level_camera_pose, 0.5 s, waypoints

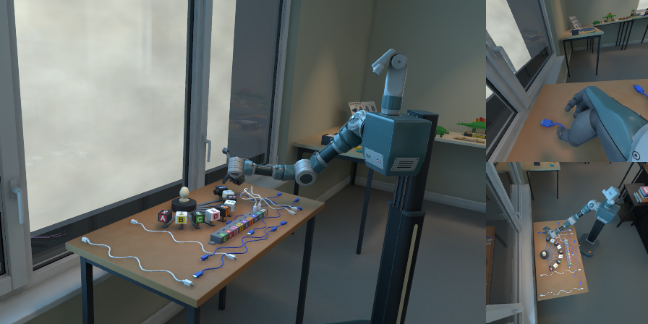R -32 656 2030, -51 71 48, 69 -1 73, 21, tips 15 22 124, 15 72 125, 7 44 74, -10 41 66, -22 39 59. Base. Camera 714, 2 26 96, 100 -7 0
R492664757449571548569499573021t500500500i500500500m500500500r500500500l500500500 B500500500

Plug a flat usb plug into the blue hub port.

R483671765450571550567495574021i499500500m499500499l500500499
